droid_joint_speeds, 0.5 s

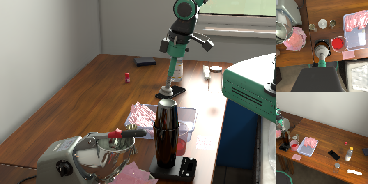R joints -44 4 22 123 1 19 1, 320 255 285, 15 15 -98, 68 -74 -1, 40. Torso joints 828. Camera -673 908 816, 80 -45 -41, -50 -87 -2

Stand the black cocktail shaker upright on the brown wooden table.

[0.02, -0.01, 0.00, 0.01, 0.03, 0.01, -0.07, 0.00, 0.000]
